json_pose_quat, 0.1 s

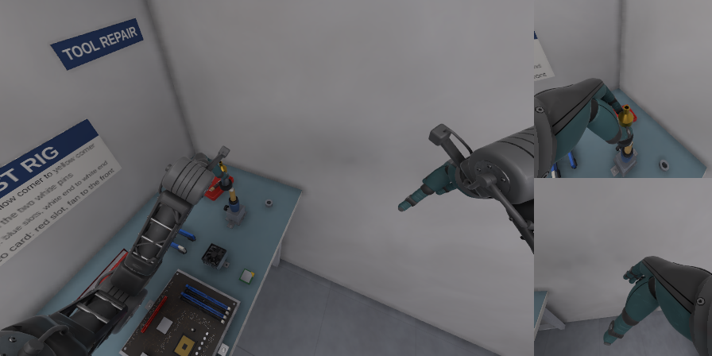R 639 -38 1162, -1 29 -96, 96 -27 -9, 96, tips 15 -12 123, 21 106 124, 4 106 125, -13 107 122. L 499 414 1060, 58 -9 -81, -15 -99 0, 9, tips 15 -29 124, 16 -62 125, 7 -45 63, -10 -43 56. Base. Camera 224 47 1527, 54 40 -75, 60 -80 0
{"right": {"position": [0.639, -0.038, 1.162], "rotation": [0.121, -0.791, -0.594, -0.084], "gripper": 0.096, "thumb": [0.015, -0.012, 0.123], "index": [0.021, 0.106, 0.124], "middle": [0.004, 0.106, 0.125], "ring": [-0.013, 0.107, 0.122]}, "left": {"position": [0.499, 0.414, 1.060], "rotation": [0.023, 0.949, -0.074, 0.305], "gripper": 0.009, "thumb": [0.015, -0.029, 0.124], "index": [0.016, -0.062, 0.125], "middle": [0.007, -0.045, 0.063], "ring": [-0.010, -0.043, 0.056]}, "base": [0.000, 0.000, 0.000]}

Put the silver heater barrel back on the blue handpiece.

{"right": {"position": [0.638, -0.038, 1.162], "rotation": [0.122, -0.791, -0.594, -0.084]}, "left": {"position": [0.510, 0.411, 1.047], "rotation": [0.025, 0.949, -0.080, 0.305], "gripper": 0.000, "thumb": [0.016, -0.039, 0.121], "index": [0.017, -0.051, 0.122], "middle": [0.007, -0.045, 0.062], "ring": [-0.010, -0.043, 0.055]}}
